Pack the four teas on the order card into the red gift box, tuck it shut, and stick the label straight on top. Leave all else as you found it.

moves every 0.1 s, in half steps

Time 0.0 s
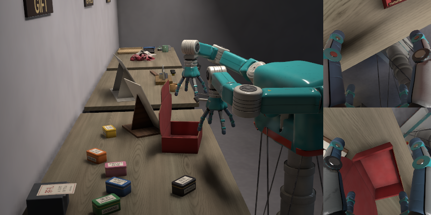C515 R533612743501600500526500404126t500427623i572500623m500572623r428500623e573576800 L553629662500600500473500596126t500573623i573500623m500427623r427500623e570586593

R502498499 L502498499
R502492499 L502492499e501488498
R502476501e498490501 L502478501e502464499
R502460501e496484499 L502460501e504444499
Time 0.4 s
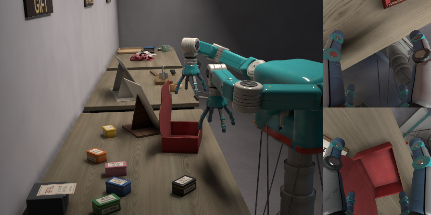C515 R533610743501600500527500404126t500427623i572500623m500572623r428500623e573575800 L553627662500600500473500596126t500573623i573500623m500427623r427500623e570582593

R502452501e491482497 L502450499e504440499
R500450500e493474498 L500452500e504442501
R500456500e496470499 L500456500e504446501
R502462499e498470499 L502462499e502448499
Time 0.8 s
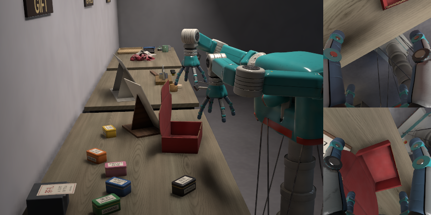C515 R533599743501600500526500404126t500427623i572500623m500572623r428500623e571569799 L553615663500600500473500596126t500573623i573500623m500427623r427500623e571569593

R502474499e500474500 L502474499e502456499
Re501490502
hold
hold
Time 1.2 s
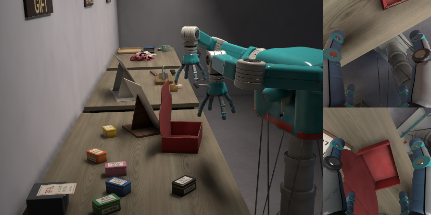C515 R533597743501600500526500404126t500427623i572500623m500572623r428500623e571566799 L553614662500600500473500596126t500573623i573500623m500427623r427500623e572563592

hold
hold
R507480515500514506500t500506500i494500500m500494500r506500500e529466512 L493502483501514502500t500494500i494500500m500506500r506500500
R514460531499528511500t500512500i488500500m500488500r512500500e561432521 L483510463501528504500t500488500i488500500m500512500r512500500
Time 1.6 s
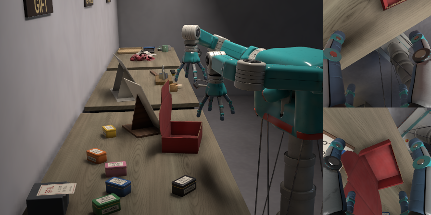C515 R533596744499600500522501403126t500429623i571500623m500571623r429500623e574564800 L552614661500600500477500597126t500572623i572500623m500428623r428500623e572563591

R522442545498540513500e594404521 L475518445503540503500t500488500i488500500m500512500r512500500
R525432553497546518500t500509499i490500499m500490499r510500499 L467522433504550505500t500490500i489500500m500511500r511500500
R523430556495548518500t500506500i496500500m500496500r504500500e633382491 L460526424502556508500t500494500i496500500m500504500r504500500
R522434552495546516500t500506500i496500500m500496500r504500500e619410478 L458528419502560508500t500495500i496500500m500504500r504500500
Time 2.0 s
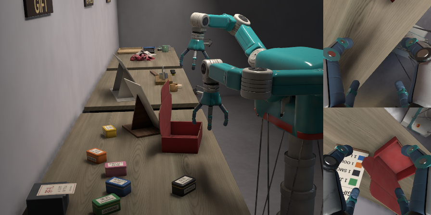C515 R538580757485599500485498401102t500442623i558500623m500558623r442500623e598540802 L543620645496600503518497598102t500557624i558500623m500442624r442500624e574568578

R518446545494538514500t500502500i497500500m500497500r503500500 L457530415502562508500t500496500i496500500m500504500r504500500
R512462532495528510500t500504501i484500500m500484500r516500500 L456528417500562508500t500501500
R507478517497516505500t500501500i497500500m500497500r503500500 L456526417499562509500t500500499
R502492508i497500500m500497500r503500500 L457526415499560511500t500502500i498500500m500502500r502500500
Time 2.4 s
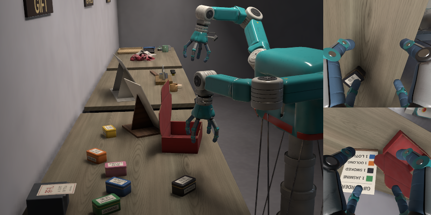C515 R540574763479598501468494406090t500446624i550500624m500550624r450500624e613532799 L533627626492599507561499579097t500556623i555500623m500445623r445500623e579573565

Ri505500500m500505500r495500500 L459524412499562511500t500493500i488500500m500512500r512500500
R502498499 L459522414499562511500t500499500i498500500m500502500r502500500
L460522416497560511500t500492500i490500500m500510500r510500500
L460522416497560511500t500502500i505500500m500495500r495500500
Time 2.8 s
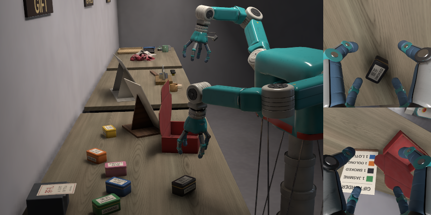C515 R540574763479598501468494406094t500446623i553500624m500553624r447500624e613532799 L523632606488599511590506544085t500551623i548500624m500452624r452500624e585576555

L464522423497556511500
L471520432497548511500
L481522451497538509500
L489522470496528507500
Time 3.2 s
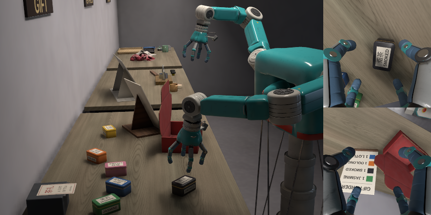C515 R540574762479598501468494406095t500446623i554500624m500554624r446500624e613532799 L517638593485598514598514512094t500554623i553500624m500447624r447500624e588580550

L495514485497516505500
L499504496
L501498502500502500500
hold
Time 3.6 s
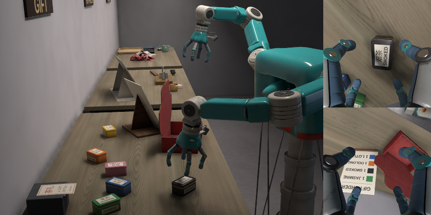C515 R540574763479598501468494406095t500446623i554500624m500554624r446500624e613532799 L517639592484598514599515507094t500554623i553500624m500447624r447500624e589581550

hold
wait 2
R502496499 L502494501
R502494501
hold
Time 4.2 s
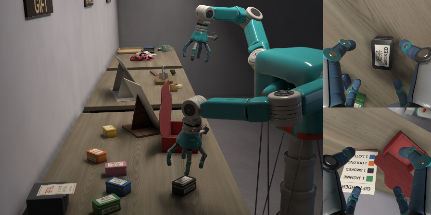C515 R540573763479598501468494406095t500446623i554500624m500554624r446500624e613532799 L517639592484598514599515507094t500554623i553500624m500447624r447500624e589581550

hold
R502498499
hold
L499504498
L496520493
L495536491500498500500
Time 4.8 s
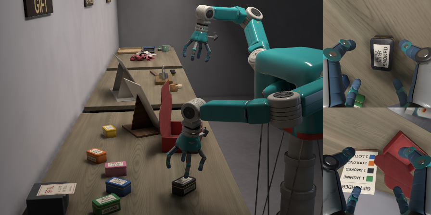C515 R540573763479598501468494406095t500446623i554500624m500554624r446500624e613532799 L516642591484598514599515507094t500554623i553500624m500447624r447500624e589582550

L498546492
L499544496
L500538500
L502534501
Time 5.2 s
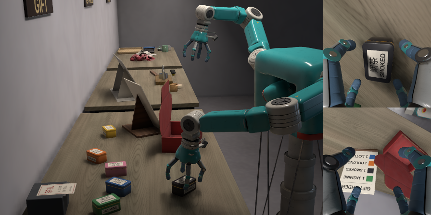C515 R540573763479598501468494406095t500446623i554500624m500554624r446500624e613532799 L516651590484598514599515508094t500554623i553500624m500447624r447500624e589587552

L502528499
L502522499
hold
hold
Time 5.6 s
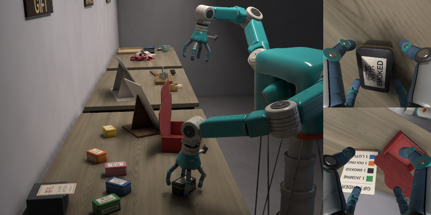C515 R540573763479598501468494406095t500446623i554500624m500554624r446500624e613532799 L516656590484598513599515508094t500554623i553500624m500447624r447500624e589590552

hold
Lt500490500i494500500m500506500r506500500
Lt500486500i489500500m500511500r511500500
hold
Li489500500m500511500r511500500
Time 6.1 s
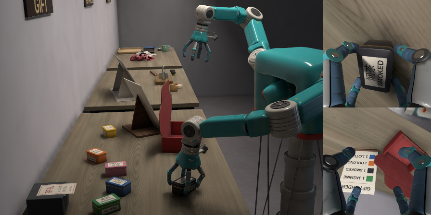C515 R540573763479598501468494406095t500446623i554500624m500554624r446500624e613532799 L516656590484598513599515508075t500543624i546500624m500455624r455500624e589590552

Lt500506500i498500500m500502500r502500500
Lt500500499i490500498m500509498r509500498
Lt500493499i482500497m500516497r516500497
Lt500489498i479500495m500520495r521500495
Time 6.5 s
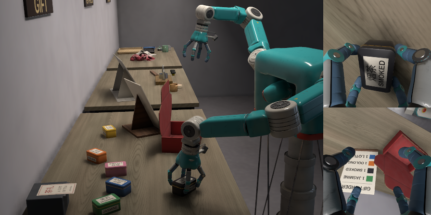C515 R540573763479598501468494406095t500446623i554500624m500554624r446500624e613532799 L516656590484598513599515508073t500545623i542500623m500458623r457500623e589590552

L500494500i482500497r520500496
L500484500i484500497m500517497
L500470500
L502454501
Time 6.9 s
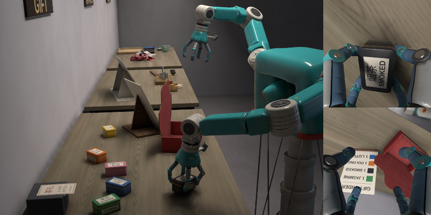C515 R540573763479598501468494406095t500446623i554500624m500554624r446500624e613532799 L516654590484598513599515508071t500543623i541500623m500459622r457500623e589588552

L507444510502490499500
L518444526502466499500
L531454547500448500500
L541470565500440500500
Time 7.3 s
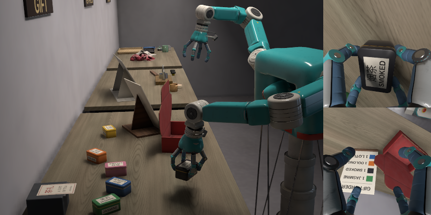C515 R540573762479598501468494406095t500446623i554500624m500554624r446500624e613532799 L519642596481598510594515530071t500543623i541500623m500459623r457500623e589582550

L546484574500436500500
L547488578500436500500
L545486578502436499500
L541484579502436499500
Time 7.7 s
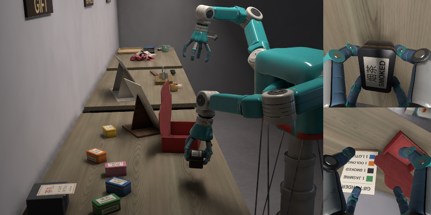C515 R540573763479598501468494406095t500446623i554500624m500554624r446500624e613532799 L529640612479598500570515570071t500543623i541500623m500459623r457500623e585581555

L536480577500438500500m499517497
L529480568500444500500m499517497
L522480558502452499500m498517497
L516486545502464499500m498517497
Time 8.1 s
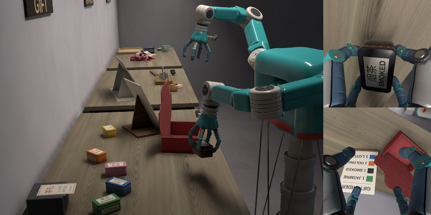C515 R540573763479598501468494406095t500446623i554500624m500554624r446500624e613532799 L535636628481598492535515593071t500543623i541500623m500459623r457500623e578580567

L511490530500476500500m498517497
L504494513m498517497
Lm498517497
L502498499500500500500m498517497
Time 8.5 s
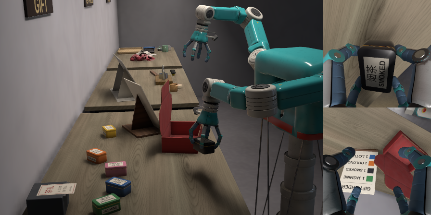C515 R540573763479598501468494406095t500446623i554500624m500554624r446500624e613532799 L537635632482598489525515596071t500543623i541500623m500459623r457500623e576580571

Lm498517497
Lm498517497
Lm498517497
Lm497517497
L499498498m497517497
Lm497517497
Lm497517497
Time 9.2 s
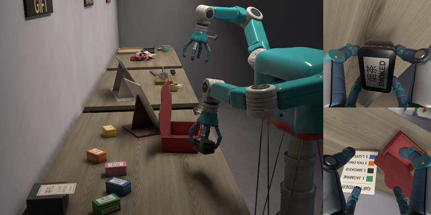C515 R540573763479598501468494406095t500446623i554500624m500554624r446500624e613532799 L536635631482598490525515596071t500543623i541500623m500459623r457500623e577580571

Lm497517497
Lm497517497
Lm497517497
Lm497517497 B501500505
Lm497517497 B503500515
Lm497517497 B505500529
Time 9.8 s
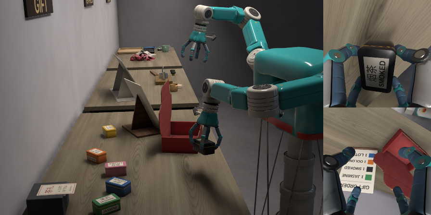C515 R537573760479598500470494405095t500446623i554500624m500554624r446500624e610531798 L537635629482598489522515596071t500543623i541500623m500459623r457500623e577580570

R499498498t500501500 L501498498m496517497 B507501542
L501498498500498500500m496517497 B509502551
R497498497 Lm496517497 B510503559
L500498500m496517497r520501496 B512504564
